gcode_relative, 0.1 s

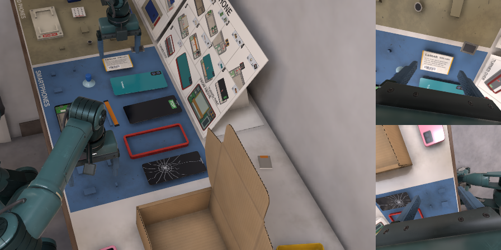R 330 -275 133, 0 -1 -100, -100 0 0, 92. L 527 215 56, -1 0 -100, 100 -4 0, 100. Base. Camera 210 -1015 1151, 28 60 -75, 94 -35 8

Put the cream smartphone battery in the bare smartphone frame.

T2 G91 G1 X-1.0 Y-0.1 Z-4.0
